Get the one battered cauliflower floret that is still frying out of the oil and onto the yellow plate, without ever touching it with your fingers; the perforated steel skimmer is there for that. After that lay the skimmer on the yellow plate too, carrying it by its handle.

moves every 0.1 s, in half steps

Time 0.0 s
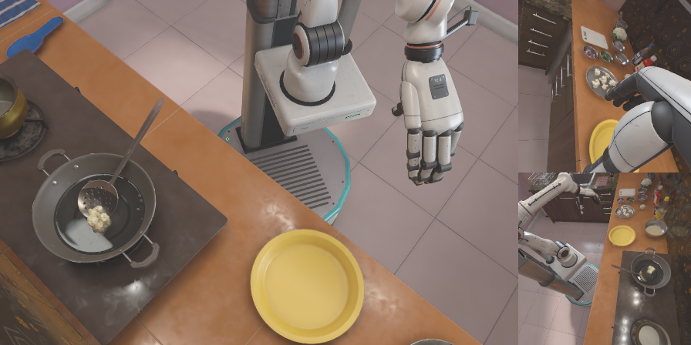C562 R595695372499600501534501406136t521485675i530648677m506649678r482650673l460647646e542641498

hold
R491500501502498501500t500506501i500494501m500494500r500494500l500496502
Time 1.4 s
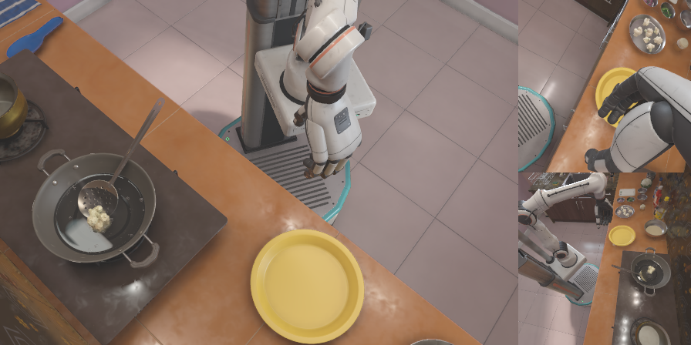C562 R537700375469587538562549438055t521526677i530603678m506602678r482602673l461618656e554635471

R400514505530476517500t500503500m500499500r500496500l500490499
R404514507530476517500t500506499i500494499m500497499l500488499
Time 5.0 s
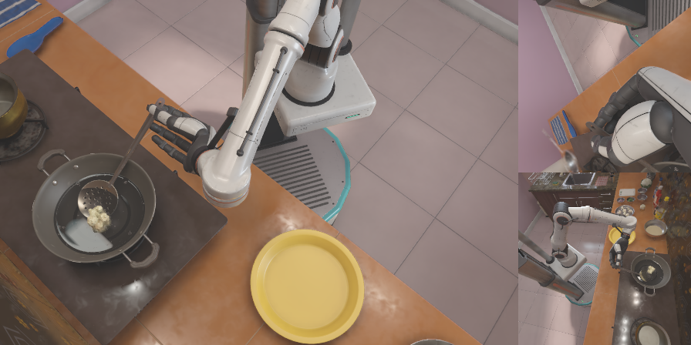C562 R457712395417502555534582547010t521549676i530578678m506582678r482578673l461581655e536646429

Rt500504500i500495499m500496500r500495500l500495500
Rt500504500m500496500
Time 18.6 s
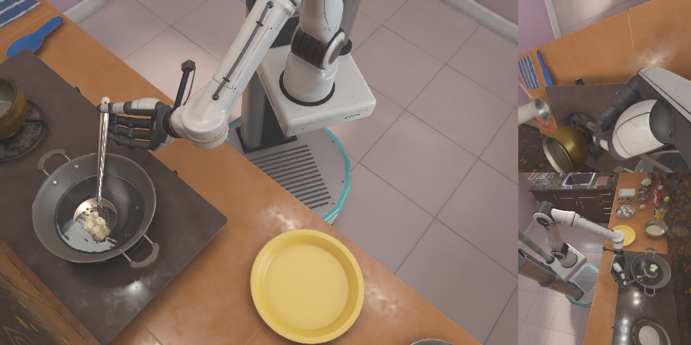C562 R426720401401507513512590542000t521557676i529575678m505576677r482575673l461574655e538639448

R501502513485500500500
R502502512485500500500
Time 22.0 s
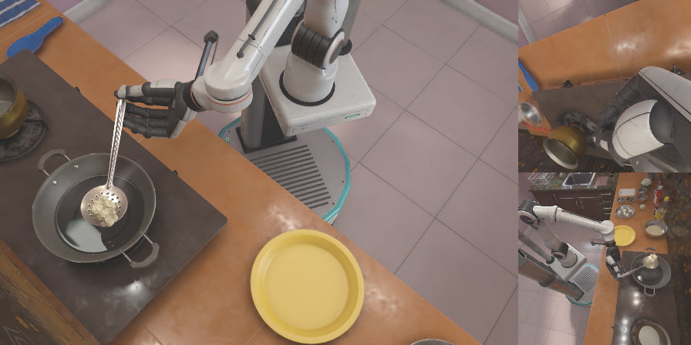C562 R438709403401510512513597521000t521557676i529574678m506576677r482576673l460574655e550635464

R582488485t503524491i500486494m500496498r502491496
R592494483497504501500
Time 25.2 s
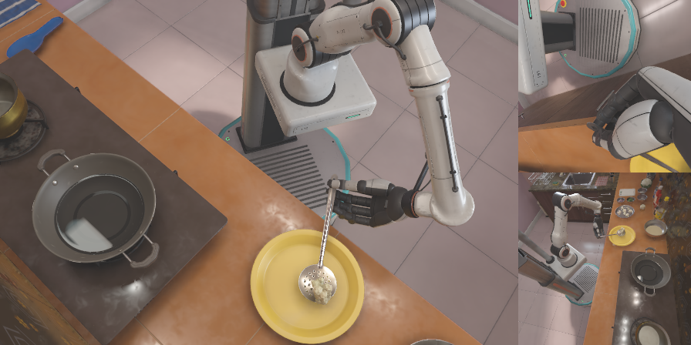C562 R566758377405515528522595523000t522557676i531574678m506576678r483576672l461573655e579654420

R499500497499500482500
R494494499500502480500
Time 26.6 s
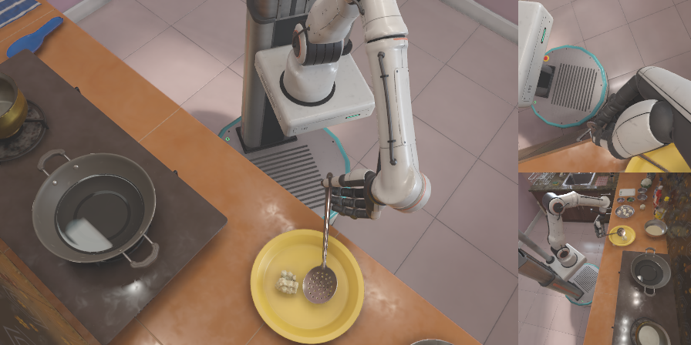C562 R562753375432566532573565521000t522557676i531575678m506576678r483575672l462572654e561643433

R500492500499502491500
hold
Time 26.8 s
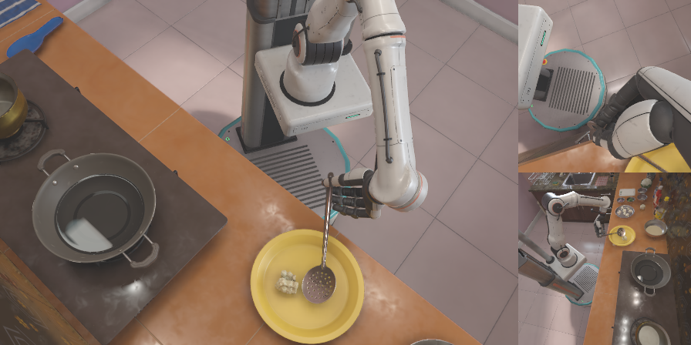C562 R562752375434568532575563521000t522557676i529575678m506576678r483575671l462573654e560642434

R500498500499500497500
hold
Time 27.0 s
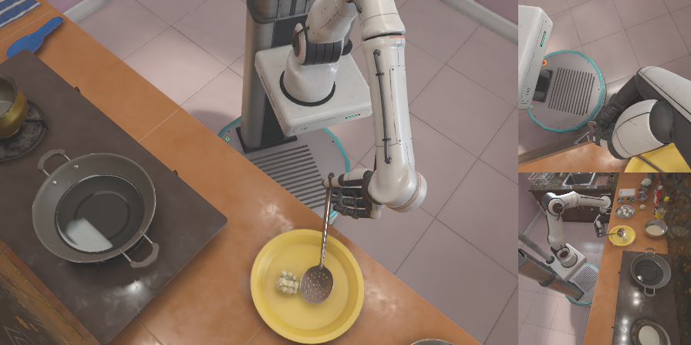C562 R562753375435568532575562521000t522557676i529575678m506576678r483575671l462573654e560642434

hold
hold
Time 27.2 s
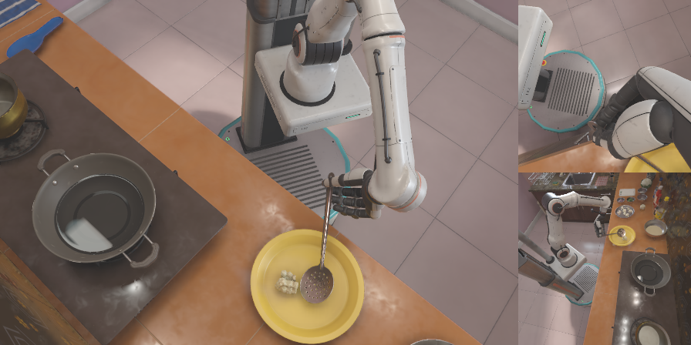C562 R562753375435568532575562521000t522557676i529575678m506576678r483575671l462573654e560642434

hold
hold
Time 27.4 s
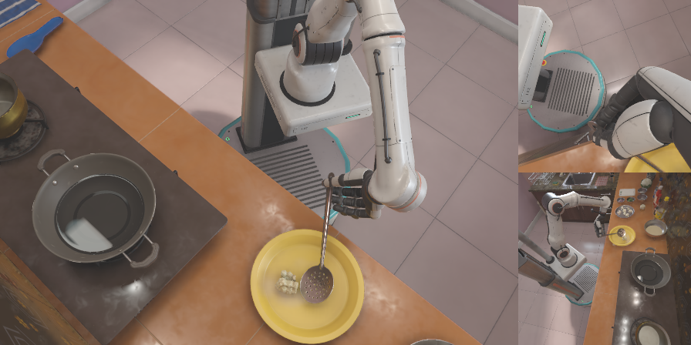C562 R562753375435568532575562521000t522557676i529575678m506576678r483575671l462573654e560642434

R497498503
hold
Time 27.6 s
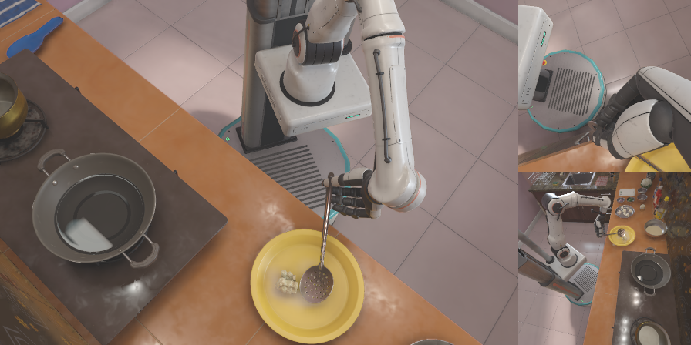C562 R562753375435568532575562521000t522557676i529575678m506576678r483575671l462573654e560642434

hold
hold
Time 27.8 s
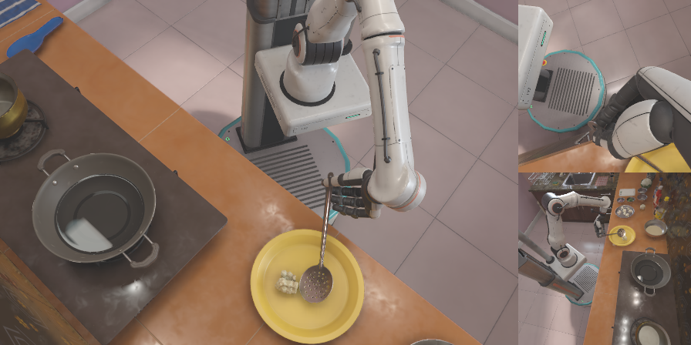C562 R562753375435568532575562521000t522557676i529575678m506576678r483575671l462573654e560642434

R503502499499500502500m500496497r500495497
R507504499499500508500
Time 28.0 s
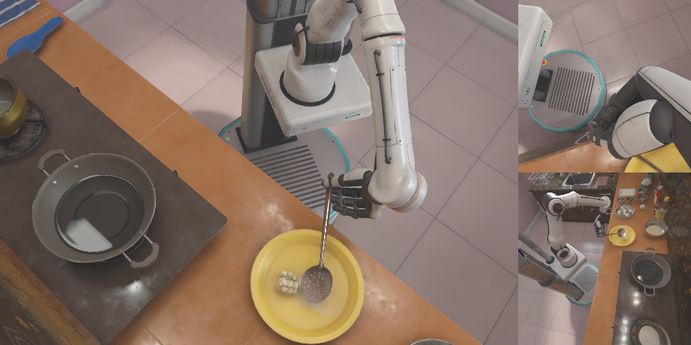C562 R562753375434567533575563521000t522557676i529575678m506576677r483574671l462573654e560642433

R514510497499500517500
R521514496499498523500r501496498
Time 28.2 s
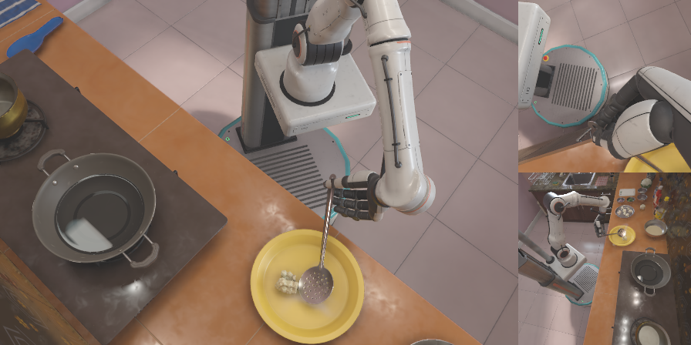C562 R563754375430564533571567521000t522557676i529575678m506576677r482574671l462573654e562643432

R526522496499498528500
R528526495499498532500
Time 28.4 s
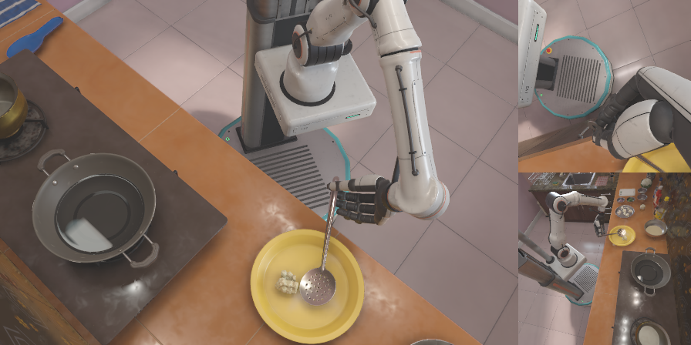C562 R566756374424556532564574521000t522557676i529575678m506576677r483575671l462573654e566645428

R528528495498498534500
R527528494498498534500
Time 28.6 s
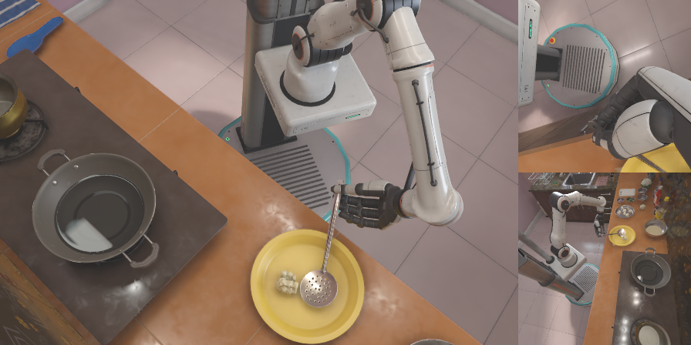C562 R569759373415543532550584522000t522557676i529575678m506576677r483575671l462573654e571649424

R522530494497498533500
R519532495498498530500t502522491r500497498
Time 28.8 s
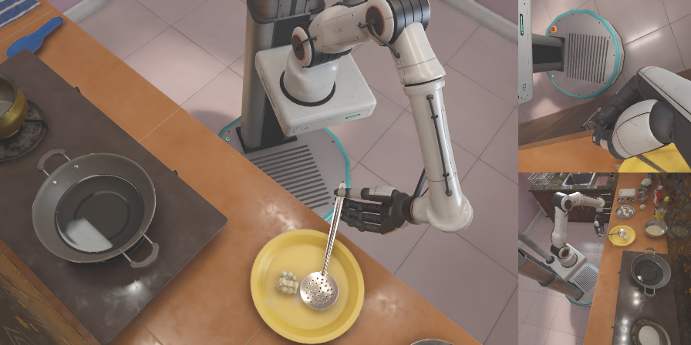C562 R571762372410532531539589522000t522557676i529575678m506576677r483575671l462573654e576654419

R519530497498496530500
R517530496498496530500
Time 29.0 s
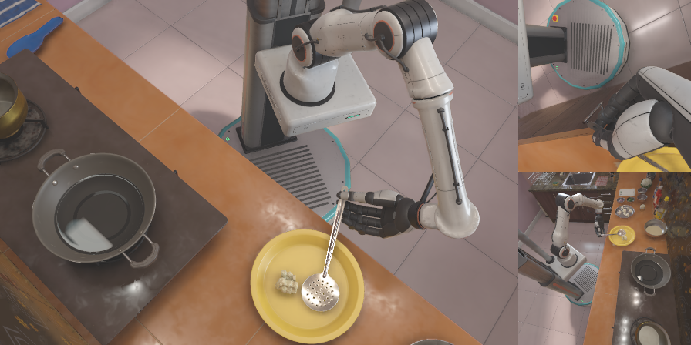C562 R573765372407521530528593522000t521557676i529575678m505576677r482576671l462573654e581658415

R514528497500498526500
R510526498500498522500
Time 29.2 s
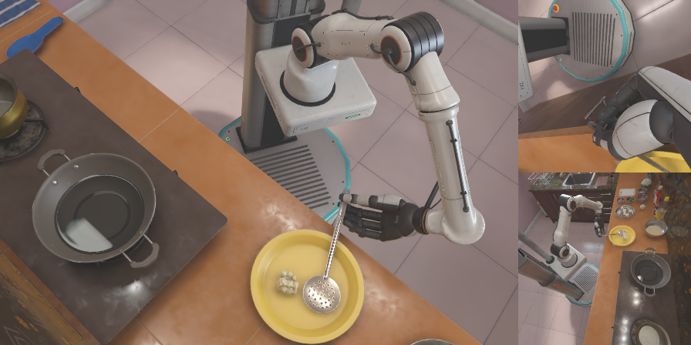C562 R575768371405512530519595523000t521557676i529575678m506576677r482576671l462573654e586664412

R505518498498498514500
R503510499499498508500
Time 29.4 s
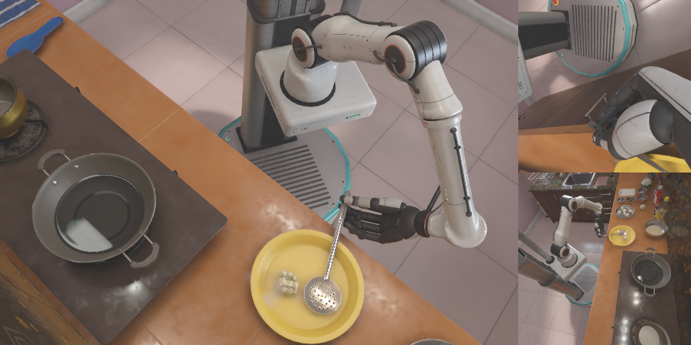C562 R575769371405507529514596522000t521557676i529575678m506576677r483576671l462573654e588667410

hold
Rt502522492r500497499
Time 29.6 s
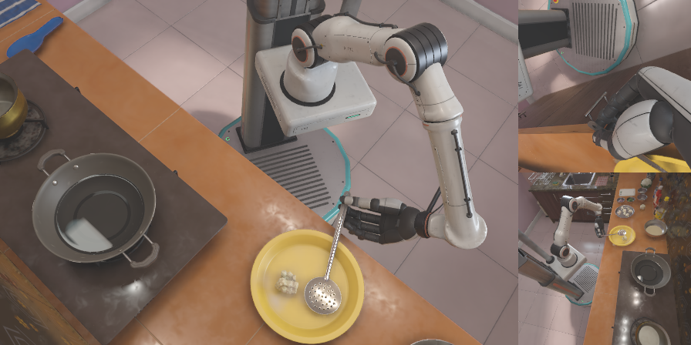C562 R576769371404506529513596523000t521557676i529575678m506576677r483576671l462573654e589668409

hold
hold
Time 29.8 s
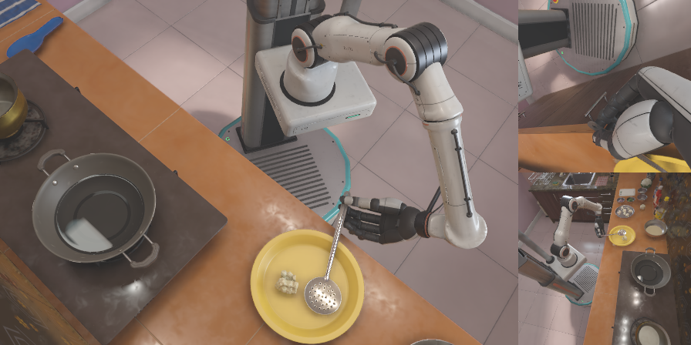C562 R575769371404507529514596523000t521557676i529575678m506576677r482576671l462573654e589668409

hold
R499500502500500500500t502517494i500489496m500497499r501498499
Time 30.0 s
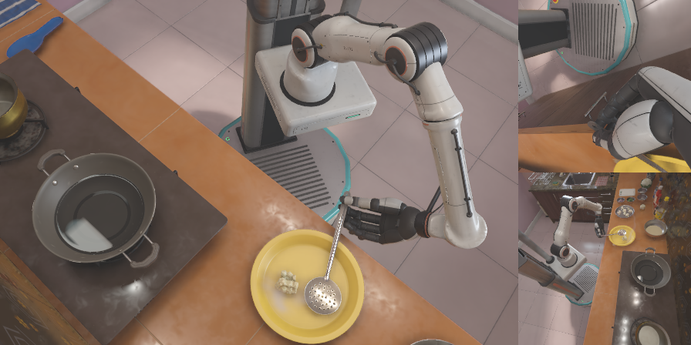C562 R575769371404507529514596523000t521557676i529575678m505576677r482576671l462573654e589668409

Rt500506499i500496499m500499500r500499500
R499502502t500499500i500501500m500501500r500501500
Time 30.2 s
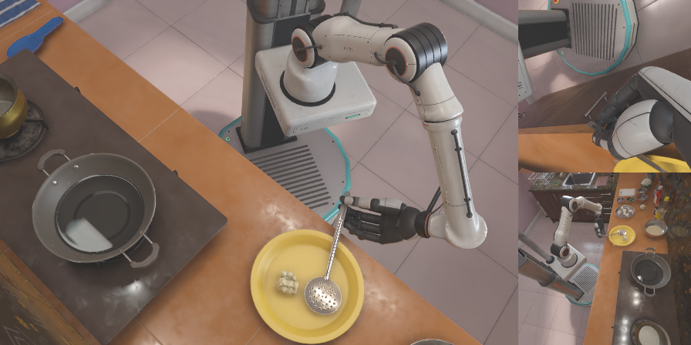C562 R576770371404507529513596523000t521556677i530576679m505576677r482576671l462573654e589668409

Rt500499500i499501500m500501500l500502500
Rt500498499i499502499m500502499r500502500l500503500
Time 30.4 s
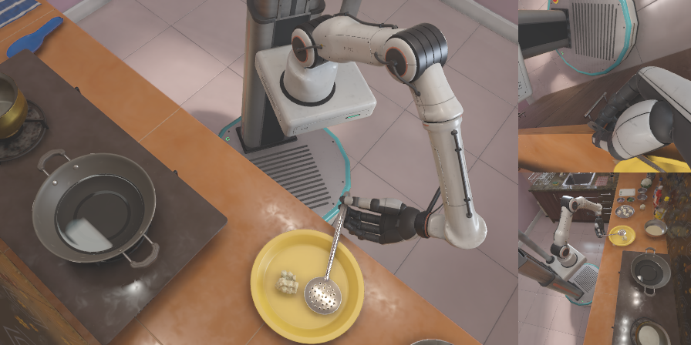C562 R576770371404507529513596523001t521555677i529577679m505577677r482577671l462574654e589668409

R499500502i500502500m500503500r500503500l500503500
R499502502t500495500i500507500m500506500r500507500l500508500
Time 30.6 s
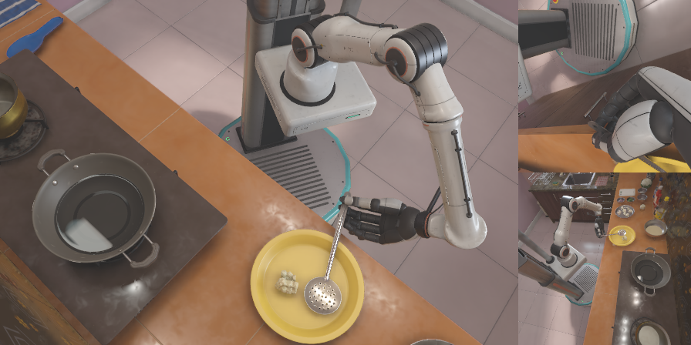C562 R576770371404507529513596523004t521554676i529579678m505579677r482579671l462576654e589668409

R499502502t500489501i501512500m500511501r500512501l499511500
R504500500t500484501i501516500m500515501r500517501l500514501
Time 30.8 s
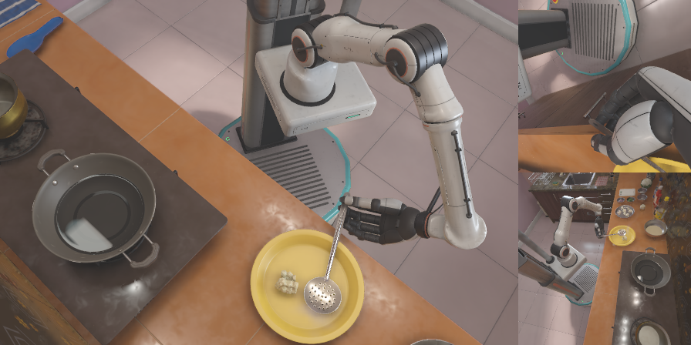C562 R576770371404507529513596523018t521547677i529587678m505586677r482587672l461584654e589669409

R512498497t500482500i501517500m500516501r500517501l500517501
R527496494t500482500i500517500m500516500r500518501l501516501
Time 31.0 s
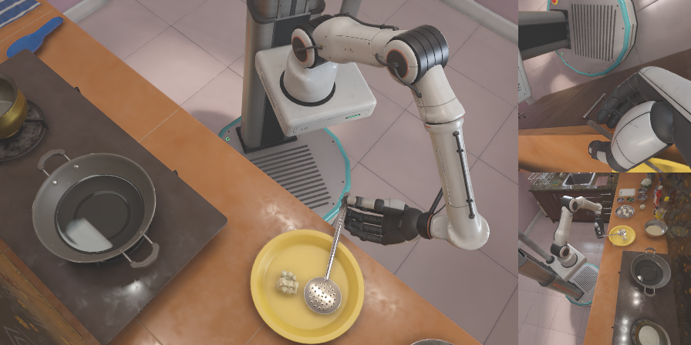C562 R577770371404507529514596523035t521539677i530595678m505594678r482596672l462592655e590669409

R536492492t500488500m500511500r500511501l500515500
R541482496499500497500t500494500l499511500
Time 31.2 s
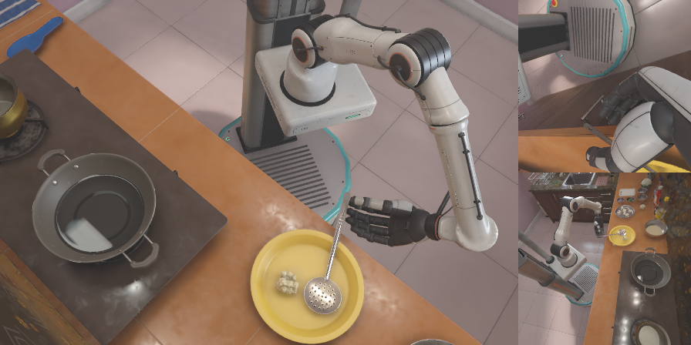C562 R583769369404507529514596523056t521528677i530606678m505605678r482607673l462605655e592671408

R540472502499502493500i500501500
R536454518497500488500
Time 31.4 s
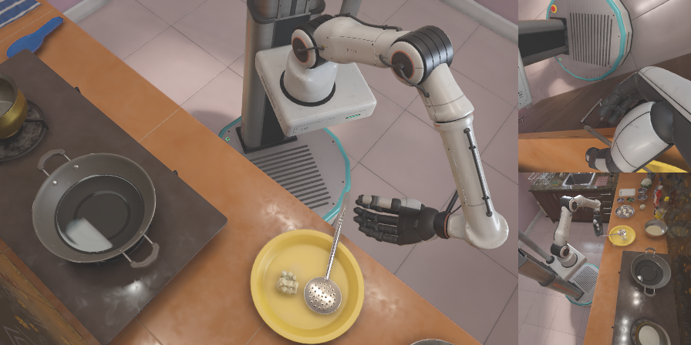C562 R587766370405510529517596522057t521527677i530606678m505605678r482607673l461609655e593670410

R531436530494500482500
R526430537493500480500l500501500
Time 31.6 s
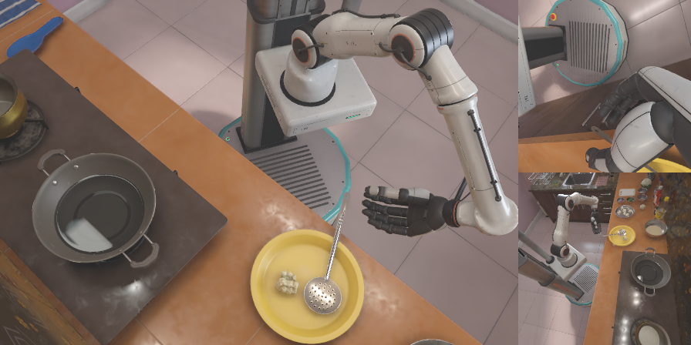C562 R590761373405516528522595520057t521527677i530606678m505605678r482607673l461609655e591664415

R522436535495502481500
R515452526497502488500
